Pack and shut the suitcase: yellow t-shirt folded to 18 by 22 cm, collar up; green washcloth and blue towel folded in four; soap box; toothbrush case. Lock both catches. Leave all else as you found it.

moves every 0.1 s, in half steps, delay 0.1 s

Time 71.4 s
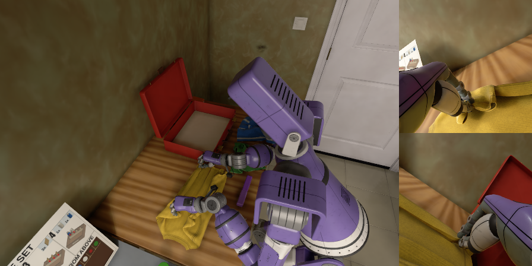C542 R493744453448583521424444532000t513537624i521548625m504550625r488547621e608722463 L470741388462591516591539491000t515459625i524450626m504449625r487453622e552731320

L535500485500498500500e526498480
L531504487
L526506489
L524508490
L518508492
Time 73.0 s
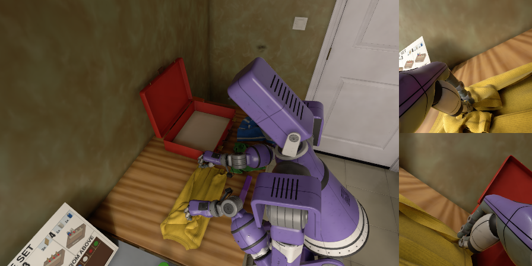C542 R493744453448583521423444532000t513537624i521548625m504550625r488547621e608722463 L484741383465593514593536491000t515459625i524450626m504449625r487453622e564730313

L506500498
hold
hold
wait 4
Rt505525489i498489495m500496497r499506501 Lt501489496i497505498m500499499r499494501
Rt503502498i500510501m500511500r499514501 Lt501506499i499491501m499488500r499486501
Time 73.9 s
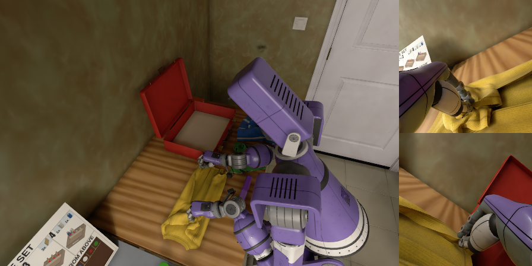C542 R493744453448583521424444532000t513538624i521549625m504550625r487548622e608722463 L486741382465593514593536491000t515459625i523450626m504449625r487452622e565729313

Rt502484501i500523501m500520501r499522501 Lt500520500i499479500m500479501r500479501
Rt503479501i501522501m500523501r500523501 Lt501523500i500477499m500484500r500479500
Ri500517499m500514500r501514499 Li498482499m500488500r501487499
Rt500492500m500506499r501507499 Lt500507500i499493500r501492499
Lt500501500
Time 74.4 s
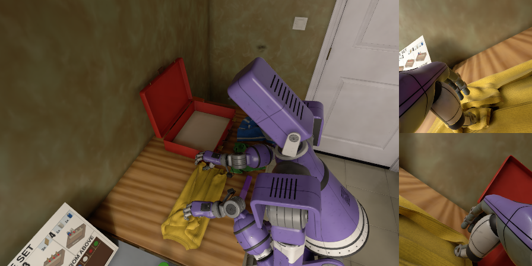C542 R493744453448583521424444532038t515521625i521574625m504574625r487574622e608722463 L486741382465593514593536491040t515481624i521425625m504427625r487427622e565729313

Rt500498500i500501500
hold
Rt500497499 L500500500499500498500
R500496500497500493500t500497500 L498496501498498494500
R500490500494500485500 L498492501496498491500
R497482499491498480500 L496488502494502487500
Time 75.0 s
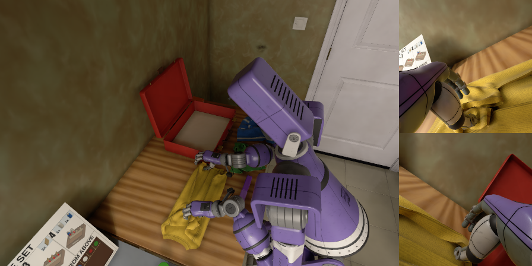C542 R494743453452586519421448533041t515518624i521575625m504574625r487575622e606722464 L485740382468594512594533491040t515481625i521426626m504426625r488425622e564730315

R497480499493496479500t500501500 L496486502493506488500
R499476498496490480500 L497480503491512489500
R503474497498482479500 L495476504492518491500e448500501
R505470496499478478500 L492470506492524491500
R506466493499476478500 L488468507489526490500
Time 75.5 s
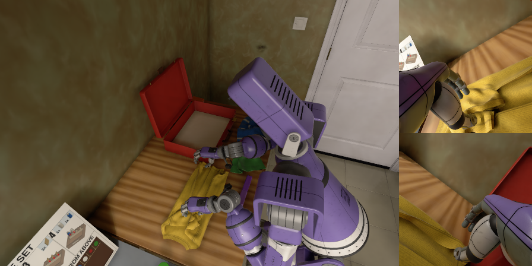C542 R495737452467594512410465525041t515519624i521575625m504574625r487575622e598717474 L485735383479597509595523477040t515481625i521426626m504426625r488425622e552731317

R508470494499476477500 L488470512488528488500
R511472495499474477500 L487472514488530488500
R515478494500470480500 L487476514492534491500
R517482493500464485500 L486480517495534493500
R521484493499460487500 L486482519496536495500
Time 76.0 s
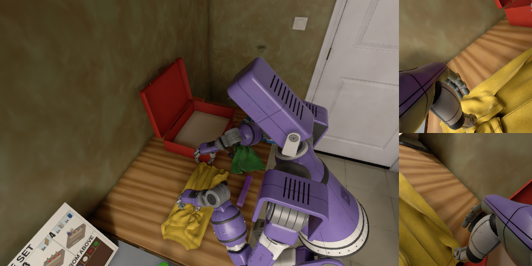C542 R498731450483598506402483500041t515519624i521575625m504574625r487575622e593707486 L482729386489599504586511450040t515481625i521426626m504426625r488425622e536729319

R523486492500462489500 L486484523496536495500
R525488492498462490500 L487486525495536493500
R527492491498464490500 L488488527496534495500
R527492493499466492500 L488490527498532494500
R528492490501468491500 L488492529498530494500
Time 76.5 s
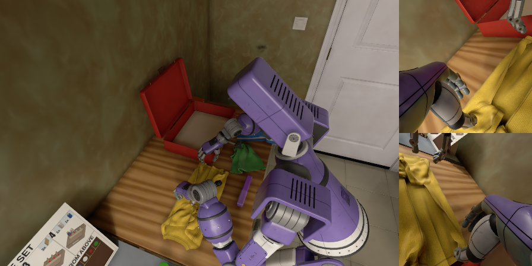C542 R506728447491600501406492466041t515519624i521575625m504574625r487575622e595695494 L478725393496600503565505424040t515481625i521426626m504426625r488425622e523725322

R527494491501470491500 L488492527496528495500
R527496491499472492500 L488494529497526497500
R527498493499474492500 L490496526498524496500
R525498493499476492500 L491496525498522496500
R523498492499478494500 L491498525498520496500
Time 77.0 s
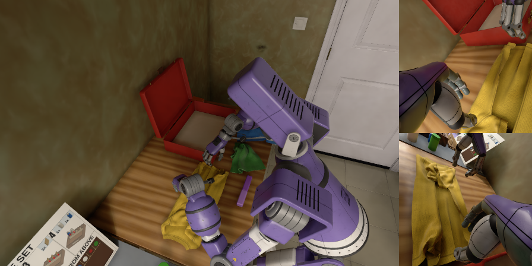C542 R512727445497600500416497446041t515519624i521575625m504574625r487575622e597689497 L476724400499600500548501412040t515481625i521426626m504426625r488425622e515721327

R523500492499478494500 L491500525498520496500
R515500496500486496500 L494500516499512498500
hold
hold
hold
R502502499500494500500 L506500519500508500500
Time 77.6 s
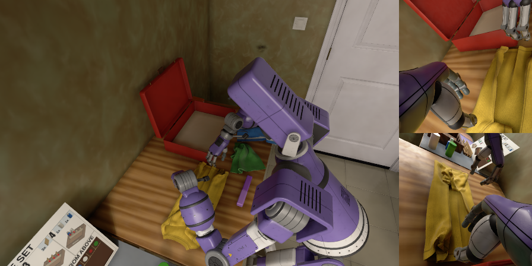C542 R516727444500600500422500438041t515519624i521575625m504574625r487575622e597687498 L475724403501600500540499408040t515481625i521426626m504426625r488425622e512719329

R505502496500488500500 L515502539500518500500
R508504494500486500500 L518504553501522502500
R508504494500484500500 L519506555501524502500
R508506494500482500500 L521508559500526500500
R508508492500480500500 L522510562500528500500
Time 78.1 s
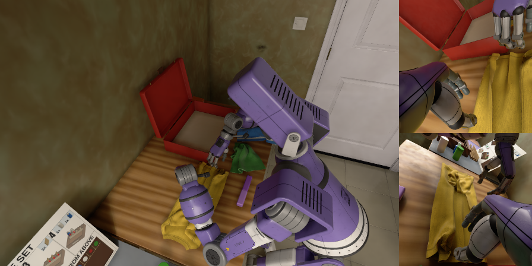C542 R517728443500600500429500429041t515519624i521575625m504574625r487575622e597687498 L478725414500600500524500403040t515481625i521426626m504426625r488425622e509718337

R509514492499478498500 L526516570500530500500e480482535
R509516492497478499500 L526520570501532502500e468472522
R509518492498476501500 L526524570503534501500e463464520
R509522492500474500500 L526526570502536499500e464464528
R510524493500476500500 L524528566502534499500e481472541
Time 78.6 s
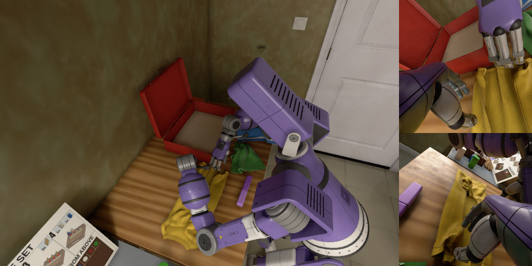C542 R520732441500600500445499416041t515519624i521575625m504574625r487575622e595689497 L485730432499600499496499400040t515481625i521426626m504426625r488425622e502710346

R508524492500478500500 L525530563502530499500e495484550
R508526492500482500500 L524534561502524499500
R508532492500486500500 L524540557500518500500
R507536495500490500500 L516540543501510502500
R503540497500490500500 L513542529501508502500
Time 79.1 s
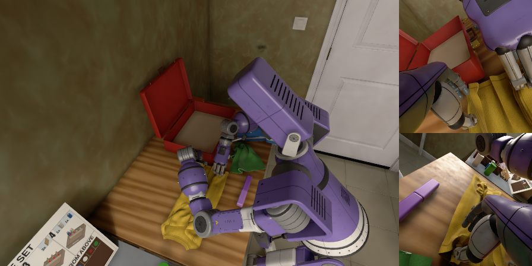C542 R522739439500600500460500408041t515519624i521575625m504574625r487575622e594693495 L491739447500600499474499404040t515481625i521426626m504426625r488425622e503708358

R501542497 L506544515
R500542500 L503544507502502499500
R500528500 L502528504
R500510500
Rm500501501 Lm500498500
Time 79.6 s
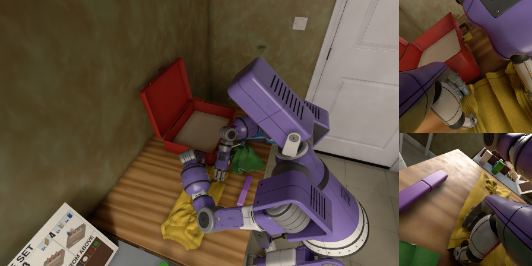C542 R522747439500600499463499407040t515519624i521574625m504573624r487575622e595696493 L492747450500600501471501404039t515481625i521427626m504427625r488425622e505710359

hold
Li500498500
Rm500502501 Lm500497500
Rt500502500i500498500m500499501r500497500 L500506500t500496500i500503500m500502500r500503500
R500504500t500505500i500496500m500497501r500495500 L501506497t500494500i500504500m500505500r500505500
R499504498i500496500r500495500 L500506496i500505500r500505500
R498504496t500504500i500496500m500496501r500494500 L497506493t500495500i500505500m500505500r500505500
R498504496t500504500i500496500m500496501r500494500 L496506491t500495500i500505500m500505500r500505500
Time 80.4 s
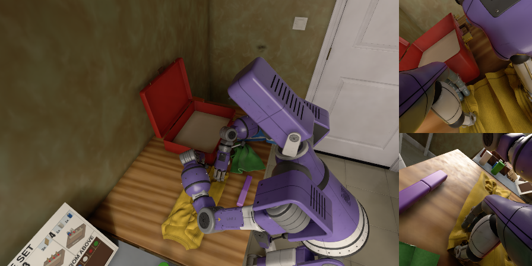C542 R522747438499600499463499407033t515523624i521571625m504571625r487570622e594696493 L492747450500600501471501404031t515477625i521430625m504431625r488430622e505710359

R498504494t500504500i500496500m500496501r500494500 L496506491t500495500i500505500m500505500r500505500
R498506494t500504500i500496500m500496501r500494500 L498506490t500494500i500505500m500505500r500505500
R498506496t500504500i500496500m500496501r500494500 L498506490t500494500i500505500m500505500r500505500
R498504496t500504500i500496500m500496501r500494500 L496506491t500494500i500506500m500505500r500505500
R498504496t500504500i500496500m500496501r500494500 L496506491t501494500i500506500m500506500r500505500
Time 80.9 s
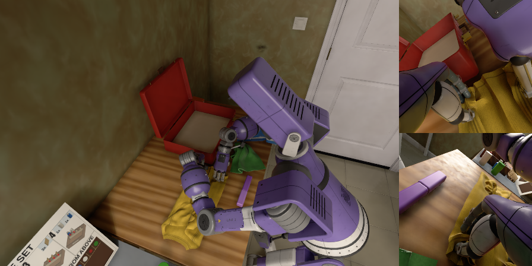C542 R521747436499600499463499407019t515529624i521563625m504563625r487560622e593697493 L491747448500600501471501404016t514469625i521436626m504439626r488438622e505710357

R498506496t500504500i500496500m500496501r500494500 L496506491t501494500i500506500m500506500r500505500
R498504496t499505500i500496500m500496501r500494500 L496506491t500493499i500507499m500506499r500505500
R498504496t499505500i500496500m500496501r500494499 L496508491t500493499i500508499m500507499r500505500
Rt500505500i500496501m500496501r500494499 Lt500492499i500508499m500507499r500505500
R500506500t500505500i500496501m500496501r500494500 Lt501497499i499502499m500507499r500505500
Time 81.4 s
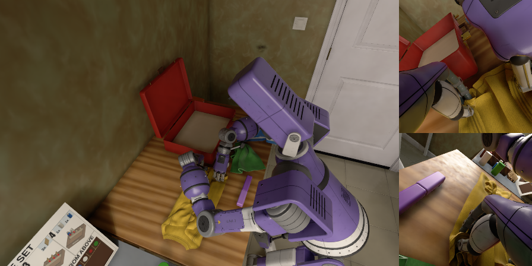C542 R520747435499600499463499407007t515535625i521557625m504556625r487552622e592698492 L491747447500600501471501404007t514465625i522441626m503445626r488445622e505711356

Rt500505500i500495500m500496501 Lm501508499r500506500
Rt500505500i500493499m500496500 Lt501486496i499509497m501505497r500505500
Rt500507499i500493498m500501500 Lt502477493i499514496m501506496
Rt500507499m500499500 Lt503470489i499518494m501507495
Rt501513496i500493497m500497499
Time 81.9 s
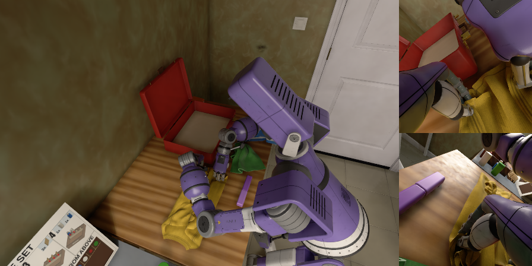C542 R520747435499600499463499407001t515537626i521553626m504553625r487547622e592698492 L491747447500600501471501404003t514464625i521443626m504447626r488453622e504711356

Rt502521492i499488495m500494498
Rt503527488i498485493m501492497
hold
hold
hold
hold
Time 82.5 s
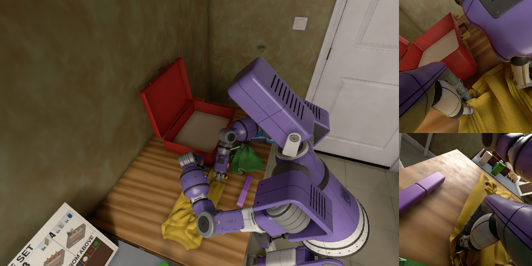C542 R520747435499600499463499407000t514538625i517553625m505552625r487547622e592698492 L491747447500600501471501404003t514463625i521444626m505447626r488453622e504711356

R499488498 L494490492
R497472493 L492474486
R492462486502500499500 L488464481497498499500
R489460479 L487462480
R488462472503500497500 L483462475502500499500
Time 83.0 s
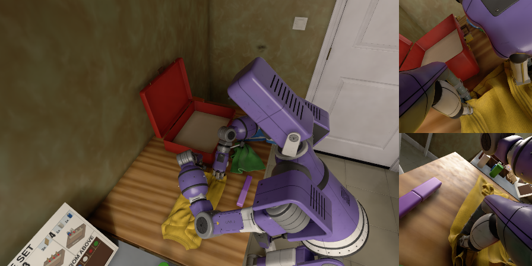C542 R519741432500600500463500407000t514538625i517553625m505552625r487547622e589698492 L489741443500600499472500404003t514463625i521444626m505446626r488453622e502709354

R487466469507502495500 L482464469504500498500
R483468460507500497500 L480468459507500497500
R479468450509500496500 L477468451509500496500
R475472441509500496500 L474474444509500496500
R472474436509500496500 L471476438509500496500m500510495
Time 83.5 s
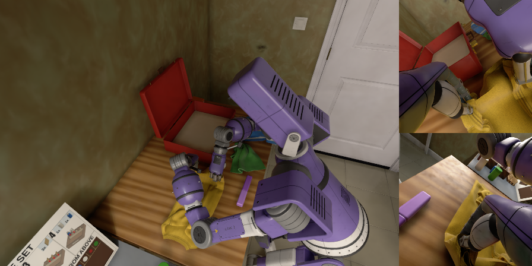C542 R514732421503600507463508407000t514538625i517553625m505552625r487547622e573702487 L483732433502600506472506404003t514463625i521444626m505446627r488453622e499709344

R472480434509500496500 L470482435508500494500
R472486434509500496500 L470484435508500494500
R472490429511500495500 L468488431509500496500
R470492426512500497500 L467492427511500495500
R468494427512500497500 L467494429511500495500
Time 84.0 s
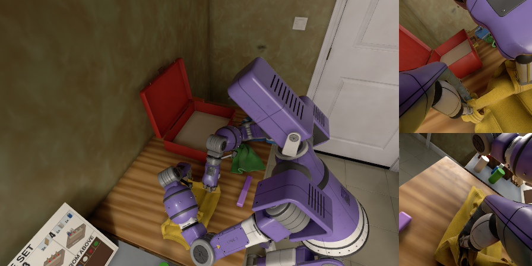C542 R507729404507598516463518409000t514538625i517553625m505552625r487547622e551705473 L476728415506599515472516405003t514463625i521444626m504446627r488453622e500709328

R470498430509500496500 L469498433509500496500
R471504432509500496500i502485494 L469504433509500496500
R474512435509500496500 L472512434510502493500
R476516439510500498500 L474516439511500495500
R476518445510500498500 L474518444509500496500
